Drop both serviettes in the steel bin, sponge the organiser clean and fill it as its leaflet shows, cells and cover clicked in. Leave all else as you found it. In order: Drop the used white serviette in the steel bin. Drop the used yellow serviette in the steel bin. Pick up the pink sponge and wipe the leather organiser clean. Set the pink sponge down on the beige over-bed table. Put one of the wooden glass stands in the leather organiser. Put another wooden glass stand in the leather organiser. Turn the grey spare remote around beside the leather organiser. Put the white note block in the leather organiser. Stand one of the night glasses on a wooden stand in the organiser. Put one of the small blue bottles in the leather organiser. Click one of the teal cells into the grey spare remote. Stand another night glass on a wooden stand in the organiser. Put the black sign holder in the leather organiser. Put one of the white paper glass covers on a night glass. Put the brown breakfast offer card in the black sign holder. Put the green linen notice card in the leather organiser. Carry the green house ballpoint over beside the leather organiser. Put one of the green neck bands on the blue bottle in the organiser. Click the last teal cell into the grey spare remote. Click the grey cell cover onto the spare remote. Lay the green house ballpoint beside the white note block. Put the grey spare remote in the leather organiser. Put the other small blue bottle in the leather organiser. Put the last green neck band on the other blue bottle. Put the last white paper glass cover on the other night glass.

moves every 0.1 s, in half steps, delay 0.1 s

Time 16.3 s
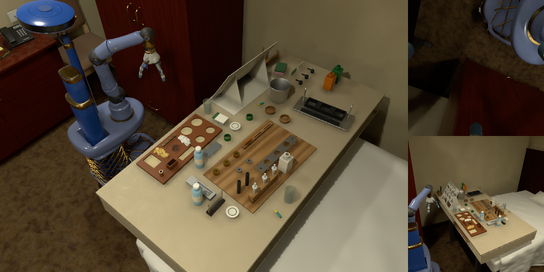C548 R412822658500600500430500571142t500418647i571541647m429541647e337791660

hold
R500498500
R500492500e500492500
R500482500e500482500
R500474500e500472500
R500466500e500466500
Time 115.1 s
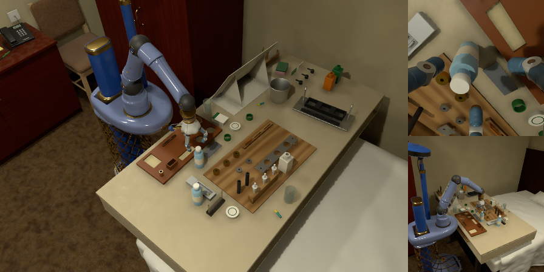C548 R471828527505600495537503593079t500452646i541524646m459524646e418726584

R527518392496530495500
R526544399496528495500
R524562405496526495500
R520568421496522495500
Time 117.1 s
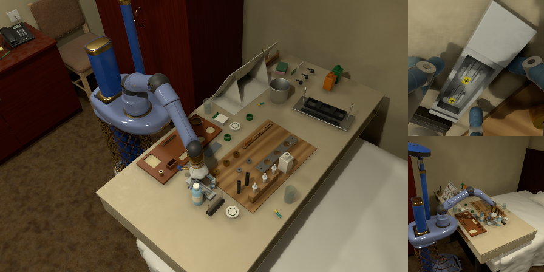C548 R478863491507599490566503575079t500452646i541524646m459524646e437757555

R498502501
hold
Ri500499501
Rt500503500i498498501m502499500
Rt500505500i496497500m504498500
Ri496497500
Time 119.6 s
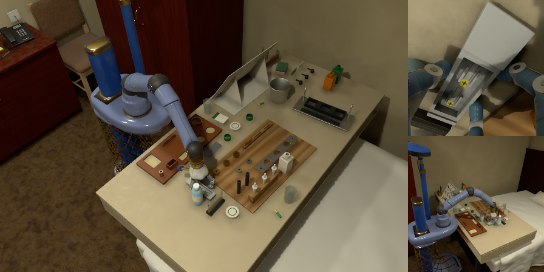C548 R478864491507599490566503575053t500461646i526517646m472517645e437757555

Rt500516496i487488494
Rt500517495i493488496m504492498
Rt500515496i497489498m502491498
Ri498488498m501490498
hold
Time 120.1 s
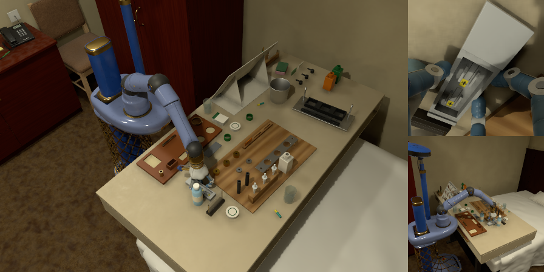C548 R478864491507599490566503575044t500461646i518515644m479516644e437757555

Rt500516496i499487497m501490498
hold
R499500498i500487498m500490499
hold
Ri501487498m499490499
hold
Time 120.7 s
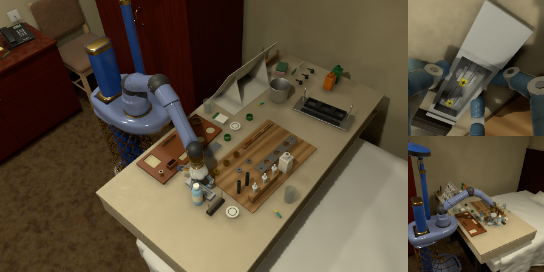C548 R478864491507599490566503575044t500460647i519514644m478515645e437757555

hold
R500494500i501487498m498489498
R500488500
R498476501
R498468501
R500460500
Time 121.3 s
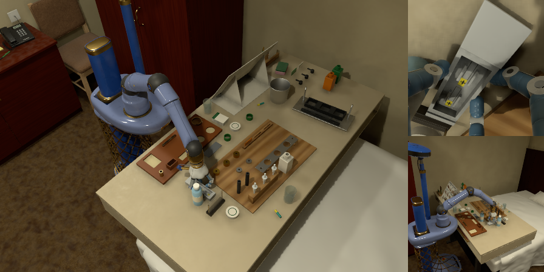C548 R478861491507599490566503575044t500460647i519514644m478514644e436756555

R500458500
R500456500
R500458500
R500458500
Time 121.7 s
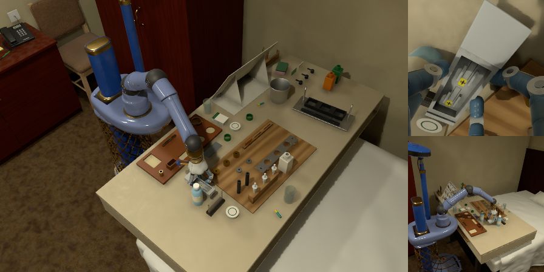C548 R478852491507599490566503575044t500460647i519514644m478514644e435752557

R500458500
R500456500
R498458501
R498458501
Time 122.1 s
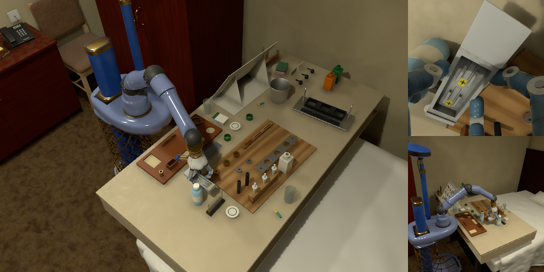C548 R478843491507599490566503575044t500460647i519514644m478514644e433748559

R500458500
R499458498
R499460498
R496464500500504500500
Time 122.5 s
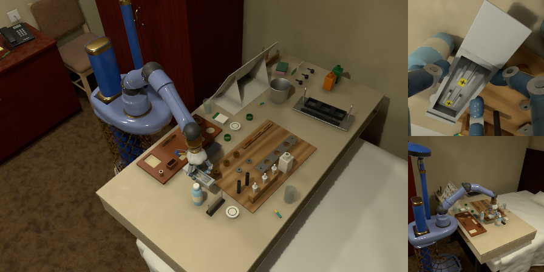C548 R478834491507599490566503575044t500459647i519514644m478514644e431745561

R491468500502510499500
R483472501504520498500e498490512
R474478500504528498500e497488512
R467484499504534500500
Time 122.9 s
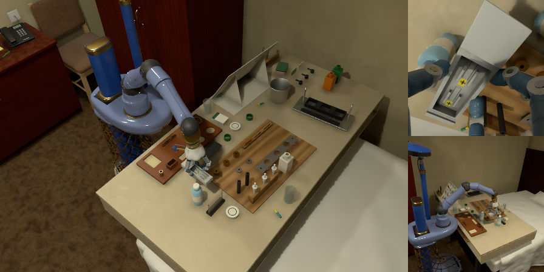C548 R476827491507599490572501569044t500459647i519514644m478514644e430743563

R460484498506542499500
R454490498506550499500
R447496499506556499500
R443502499508562499500
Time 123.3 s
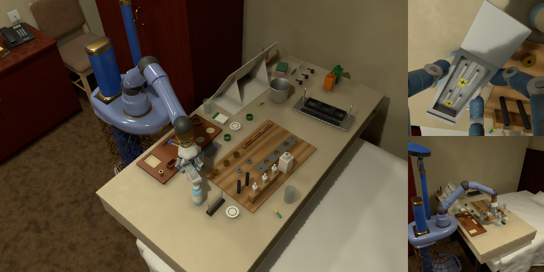C548 R467825491506600492590498544044t500459647i519514644m478514644e428740565

R440510498509564500500
R437518497507568501500
R436524498507568501500
R436526499507568501500
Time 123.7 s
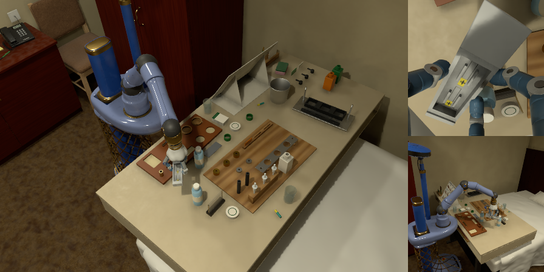C548 R454827490504600495600496497044t500459647i519514644m478514644e425738566

R436526498506570504500
R438526499506568504500
R438526499506568504500e506508493
R436526498506568504500e508510492
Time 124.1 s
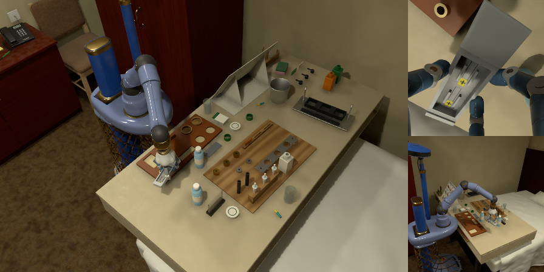C548 R441832490501600499585499448044t500459647i519514644m478514644e424738564

R438526499504568505500
R436526499502568505500
R436526498502568505500
R436526498503568507500
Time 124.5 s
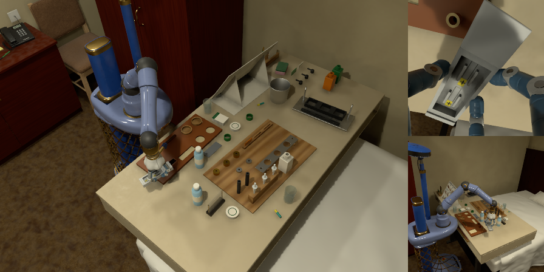C548 R427838490498600502549502413044t500459647i519514644m478514644e425740562

R437524497503568507500
R438526499501568508500
R436526498501568508500
R436528498501568508500
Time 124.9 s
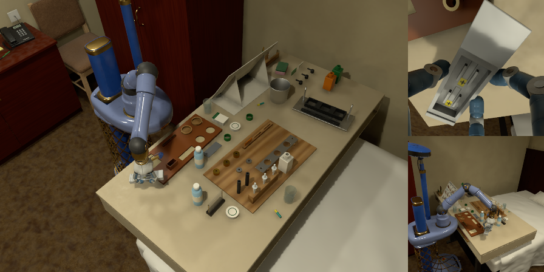C548 R413844490496600505499505400044t500459647i519514644m478514644e426744558

R437526497501566508500e505528476
R445522500499560507500e506526478
R454518500499550507500
R465514500501536506500
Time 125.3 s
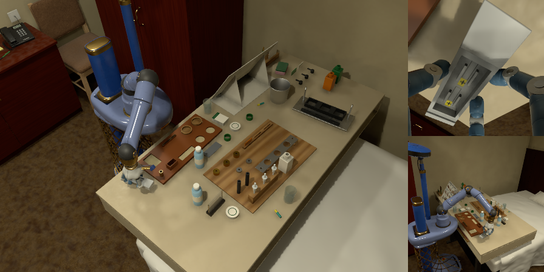C548 R400849489494599508452504412044t500459647i519514644m478514644e426749553

R478508499500524504500
R491504500
hold
R500498500500500500500
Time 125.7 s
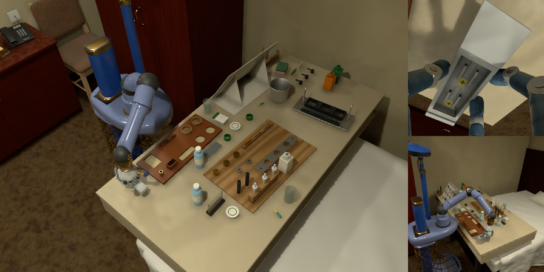C548 R395852490492599510436502423044t500459647i519514644m478514644e426752551

hold
R500500500
R500510500
R500520500501502497500
R499532498
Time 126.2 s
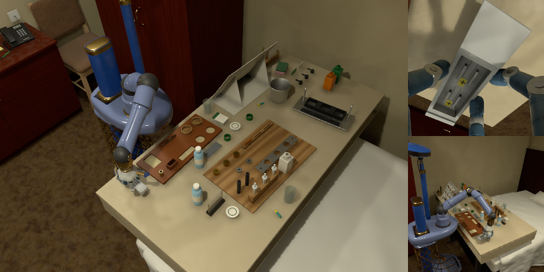C548 R395853489492599510436503424044t500459647i519514644m478514644e426752551

R499538498499502498500
R502534499498502496500
R502524499
R500514500
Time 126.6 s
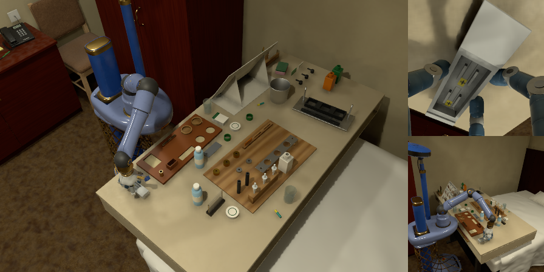C548 R395860489495599510434504425044t500459647i519514644m478514644e425756548

hold
hold
hold
R500500500
R500504500
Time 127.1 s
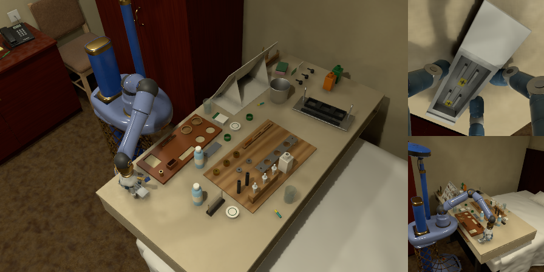C548 R395862489495599509434504425044t500459647i519514644m478514644e425756547

R500508500
R500510500
R500510500
R500510500
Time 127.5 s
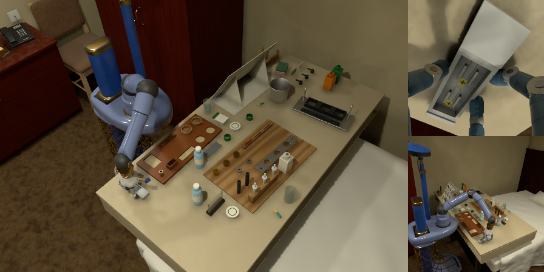C548 R395863489495599510434504425044t500459647i519513644m478514644e425757546

R500498500
hold
hold
hold
